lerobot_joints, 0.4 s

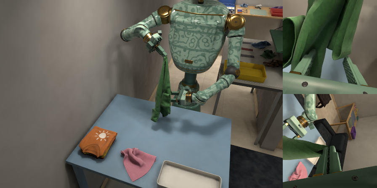R joints 56 47 -44 116 111 -69 -88, 447 -80 529, 25 83 -50, 15 48 87, 2. L joints 28 15 -45 66 131 -60 -80, 444 -37 237, 9 -98 -19, -100 -9 1, 62. Torso joints 544. Base. Camera 1490 289 1072, -72 -36 -60, -44 90 -2
{"right_j1.pos": 56.3, "right_j2.pos": 46.7, "right_j3.pos": -44.3, "right_j4.pos": 116.1, "right_j5.pos": 111.3, "right_j6.pos": -68.5, "right_j7.pos": -88.0, "right_grip.pos": 2, "left_j1.pos": 27.8, "left_j2.pos": 14.7, "left_j3.pos": -44.8, "left_j4.pos": 66.0, "left_j5.pos": 130.6, "left_j6.pos": -60.3, "left_j7.pos": -79.6, "left_grip.pos": 56, "t1.pos": 544.1, "forward.pos": 0.0, "left.pos": 0.0, "turn_left.pos": 0.0}

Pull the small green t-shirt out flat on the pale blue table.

{"right_j1.pos": 56.4, "right_j2.pos": 46.7, "right_j3.pos": -44.3, "right_j4.pos": 116.2, "right_j5.pos": 111.3, "right_j6.pos": -68.5, "right_j7.pos": -88.0, "right_grip.pos": 5, "left_j1.pos": 29.1, "left_j2.pos": 17.7, "left_j3.pos": -47.3, "left_j4.pos": 71.2, "left_j5.pos": 127.6, "left_j6.pos": -57.1, "left_j7.pos": -74.6, "left_grip.pos": 56, "t1.pos": 544.3, "forward.pos": 0.0, "left.pos": 0.1, "turn_left.pos": 0.0}
